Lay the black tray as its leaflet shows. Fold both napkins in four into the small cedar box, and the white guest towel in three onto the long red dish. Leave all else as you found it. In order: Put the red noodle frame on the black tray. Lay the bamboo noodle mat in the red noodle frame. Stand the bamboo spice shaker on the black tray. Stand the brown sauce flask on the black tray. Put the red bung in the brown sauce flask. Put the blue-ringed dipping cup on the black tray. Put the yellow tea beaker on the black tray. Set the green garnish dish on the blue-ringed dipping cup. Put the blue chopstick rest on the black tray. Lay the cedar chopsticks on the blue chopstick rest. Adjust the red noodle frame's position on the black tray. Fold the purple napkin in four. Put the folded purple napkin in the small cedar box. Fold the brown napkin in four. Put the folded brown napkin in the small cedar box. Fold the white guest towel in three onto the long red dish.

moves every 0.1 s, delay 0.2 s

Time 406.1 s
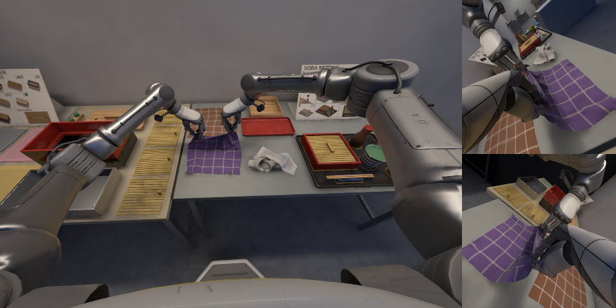C551 R497627387500600503400500494000t518544633i524559635m506552634r489552632e581548331 L456633383500600503400500495000t518453633i525438636m507440635r489446631e393590305 E497550

Rt501511496 Lt501489496
R500498499t501511496 Lt501489496
Rt501511496 Lt501490496
Rt501511496 Lt501489496
Rt501511496 Lt501489496
R500500496t501511496 L501499498t501489496
R500501493t501511496 L501500495t501489496
R501501490t501511496 L500501492t501489496
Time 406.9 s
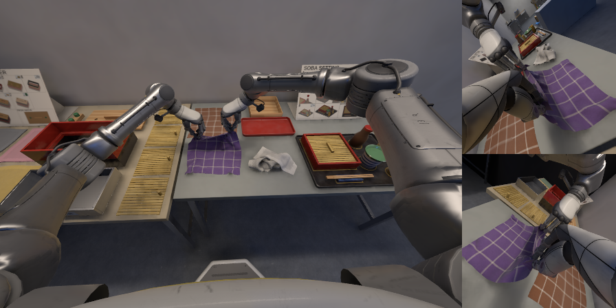C551 R497627387500600503400500494000t518544633i524559635m506552634r489552632e581548331 L456633383500600503400500495000t518453633i525438636m507440635r489446631e393590305 E497550

R501501487t501511496 L500501489t501489496
R501502485t501511496 L501501487t501489496
R500503483t501511496e504497499 L501502485t501489496e498503498
R500505482t501511496e503497499 L500503485t501489496
R501505483500501501500t501511496e504498499 L499504486t501489496
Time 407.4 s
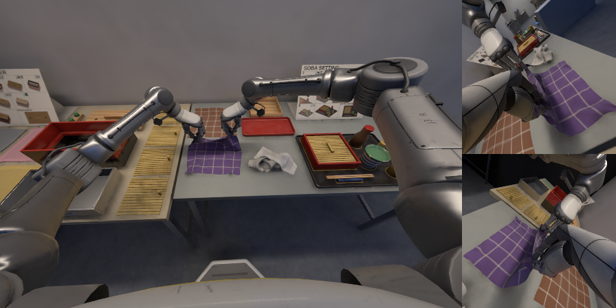C551 R497628381500600504400500494000t518544633i524559635m506552634r489552632e584547330 L456634378500600504400500495000t518453633i525438636m507440636r489446631e390592303 E497550

R501506483t501511496e504500499 L500504487t501489496
R501506484499500500500t501511496e502503500 L501505487499500500500t501489496
R501507485t501511496 L501505487t501489496
R501509485499500500500t501511496 L500506487499500500500t501489496
R500509484t501511496 L500507487t501489496
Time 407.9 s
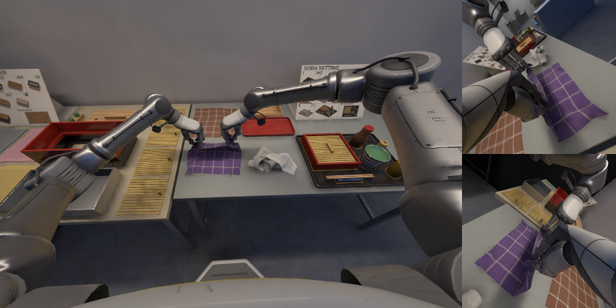C551 R497632373500600503400500495000t518544633i524559635m506552634r489552632e587544329 L456637372500600503400500495000t518453633i525438636m507440636r489446631e386595298 E497550

R500509485t501511496 L500507488499500499500t501489496
R500510486t501511496 L501508488t501489496
R500511487499500500500t501511496 L501508488499500500500t501489496
R501512487t501511496 L500508489t501489496
R500512487t501511496 L500509490t501489496
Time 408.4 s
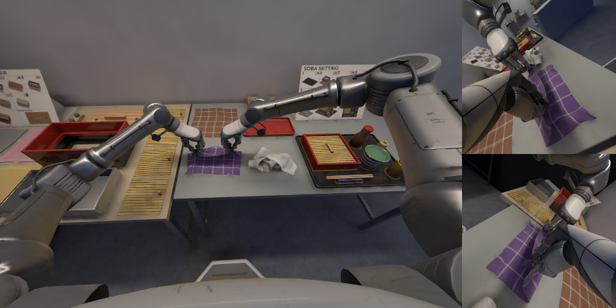C551 R497638366500600502400500495000t518544633i524559635m506552634r489552632e588545329 L456642365500600502400501495000t518453633i525438636m507440636r489446631e384598294 E497550

R500512488t501511496e497504501 L500509490499500500500t501489496
R500512489499500500500t501511496e495505502 L500509490t501489496
R500512489t501511496 L500509490t501489496
R500511490t501511496 L500509492t501489496
R500508492t501511496 L500506494t501489496
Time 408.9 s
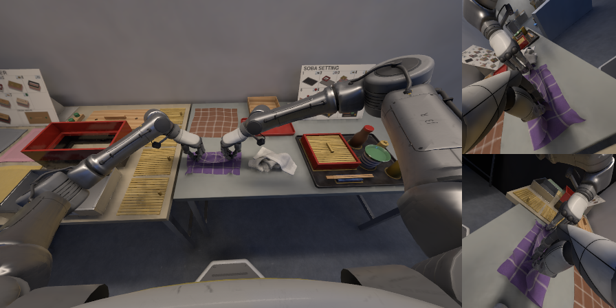C551 R497645360500600500400500495000t518544633i524559635m506552634r489552632e587546329 L456647360500600500400500495000t518453633i525438636m507440636r489446631e382601290 E497550

R501506494t501511496 L501505495t501489496
R501504495t501511496 L501503496t501489496
R500501497t501511496 Lt501489496
Rt501511496 Lt501489495i499511496
Rt501511496 Lt501489495
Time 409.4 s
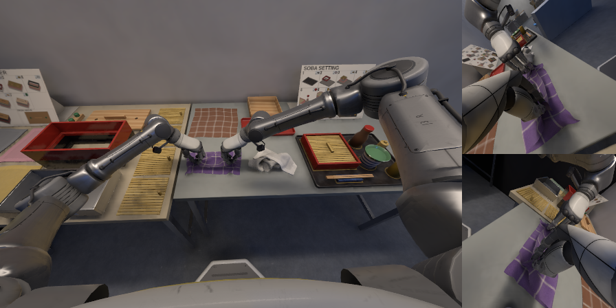C551 R497649357500600500400500495000t518544633i524559635m506552634r489552632e587547329 L456650358500600500400500495000t518453633i525438636m507440636r489446631e381603288 E497550

Rt501511496 Lt501489496
Rt501511496 Lt501489496
Rt501511496 Lt501489496
R500497500t501511496 L500497500t501489496
R500494502t501511496 L500495502t501489496
R501491504t501511496 L500492505t501489496
R501488507t501511496 L500490507t501489496
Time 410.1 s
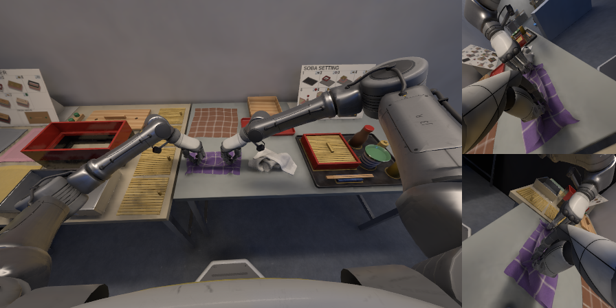C551 R497648357500600500400500495000t518544633i524559635m506552634r489552632e587547329 L456649358500600500400500495000t518453633i526439636m507440636r489446631e381603288 E497550

R501485509499500500500t501511496 L500488509t501489496
R501483510t501511496 L500486511499500500500t501489496
R500483511t501511496 L500486512t501489496
R500484512t501511496 L500487512t501489496
R500485512t501511496e496498501 L501487512t501489496
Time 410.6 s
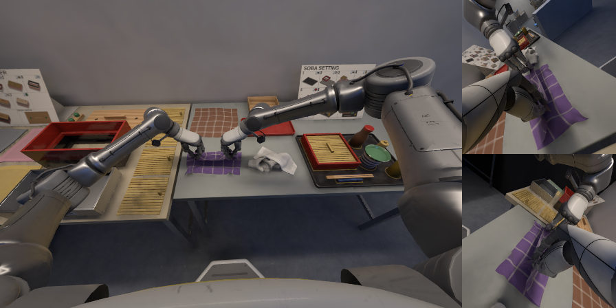C551 R497642362500600499400500495000t518544633i524559635m506552634r489552632e588547329 L456644363500600500400500495000t518453633i526439636m507440636r489446631e383600292 E497550

R501486514t501511496 L501488513t501489496
R500486515t501511496 L500489514t501489496m499506498
R500487516t501511496 L500490515t501489496
R500489516t501511496 L500492514t501489496r500501500
R500490517t501511496 L500492515501500501500t501489495
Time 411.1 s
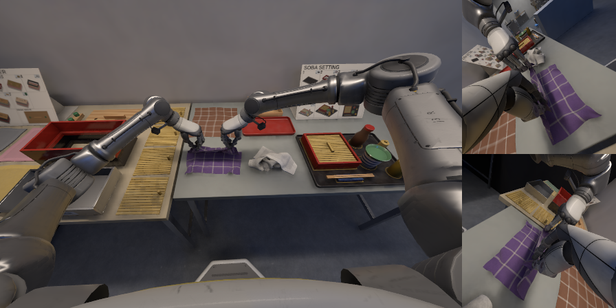C551 R497633370500600499400500495000t518544633i524559635m506552634r489552632e587545329 L456637370500600499400500495000t518453633i526439636m507440636r489446631e386595298 E497550

R500492517t501511496 L500494515t501489495
R500494518t501511496e487506504 L501495516t501489496
R501497519t501511496 L501497516t501489496i497510497
R500498518t501511496 L501498517t501488496
R501501518t501511496 L500501516t501488496
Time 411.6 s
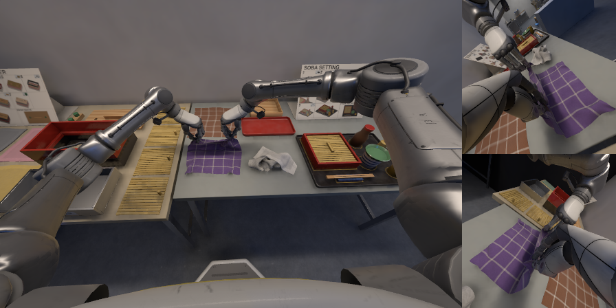C551 R497630380500600499400500495000t518544633i524559635m506552634r489552632e583547330 L455635379500600499400500495000t518453633i526439635m506442636r489446631e391592304 E497550

R500502519t501511496 L500501516t501488495i498511496
R500505518501500500500t501511496 L500504515t501488495m500505498r500501500
R500507516t501511496 L500505514t501488495
R500510514t501511496 L500509511t501488495
R501513511t501511496 L500511508t501488495
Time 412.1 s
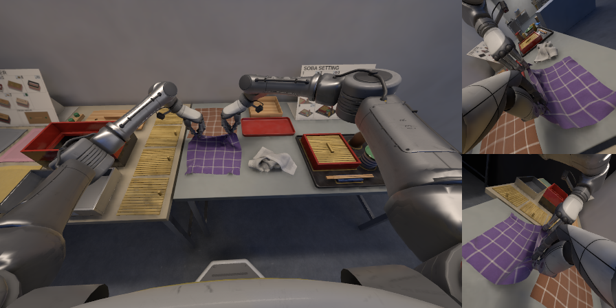C551 R497631391500600499400500495000t518544633i524559635m506552634r489552632e576554332 L455636389500600499400500495000t518453633i525439636m506442636r489447631e399589310 E497550

R500514503t501511496e485513502 L501512500t501488495
R500515494t501511496e493509501 L501512491t501488495
R501511486t501511496e504504499 L501509485t501488495
R501506481t501511496 L500503482t501487495
R501503479t501511496 L500501481t501487495
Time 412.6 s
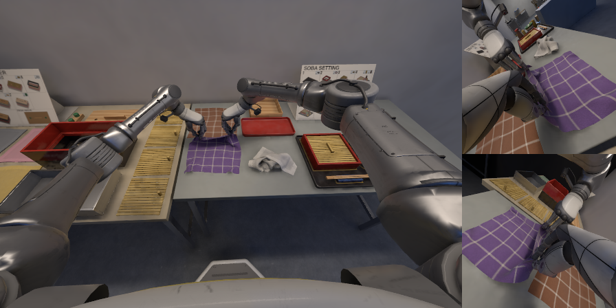C551 R497639394500600499400500494000t518544633i524559635m506552634r489552632e570559332 L455643391500600499400500495000t518453633i525439636m506442636r489447631e402590310 E497550

R501502478t501511496 L501501481t501487495
R501501478t501511496 L500501482t501487495
R501502479t501511496 L500502481t501487495
R500503479t501511496e506496499 L500502481t501487495
R500503479t501511496 L500502482t501487495
